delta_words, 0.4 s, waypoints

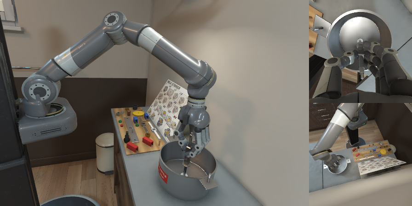R 166 375 534, 2 100 -3, 76 -4 -65, 14, tips 0 -18 176, 30 14 178, 0 19 179, -30 14 177. Camera 525, 3 36 93, 100 -9 0

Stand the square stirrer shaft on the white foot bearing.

R down 16 tipaway 1 close 14t500504498i500499500m500493498r500499500
